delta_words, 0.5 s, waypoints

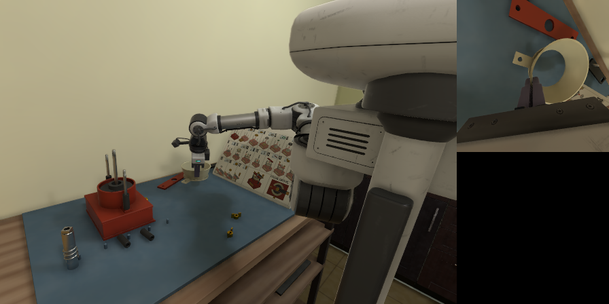R -103 374 865, -5 95 30, -15 -31 94, 3. Base. Camera 1362, 2 30 95, 100 -7 0

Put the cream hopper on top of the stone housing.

R left 51 up 153 near 68 ccw 32 close 2 B500500500
